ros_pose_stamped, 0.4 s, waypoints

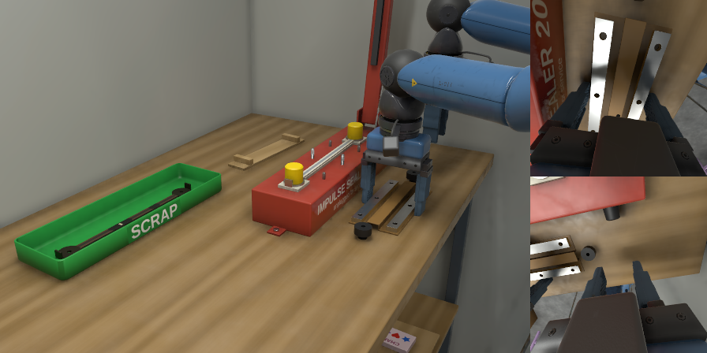R 392 -134 87, 0 0 -100, 2 -100 0, 42. L 400 47 12, 0 0 -100, -100 -2 0, 83. Camera 122 881 428, 50 -77 -40, -84 -54 -1
right_pose: {position: {x: 0.3921, y: -0.1342, z: 0.0870}, orientation: {x: -1.000, y: -0.009, z: -0.001, w: 0.001}}
right_gripper: {position: 0.0419}
left_pose: {position: {x: 0.4005, y: 0.0467, z: 0.0120}, orientation: {x: 0.713, y: -0.701, z: 0.001, w: 0.001}}
left_gripper: {position: 0.0835}

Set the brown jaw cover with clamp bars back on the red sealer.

right_pose: {position: {x: 0.3924, y: -0.1337, z: 0.0872}, orientation: {x: -1.000, y: -0.013, z: -0.001, w: 0.001}}
left_pose: {position: {x: 0.4005, y: 0.0469, z: 0.0283}, orientation: {x: 0.713, y: -0.701, z: 0.002, w: 0.002}}
left_gripper: {position: 0.0775}
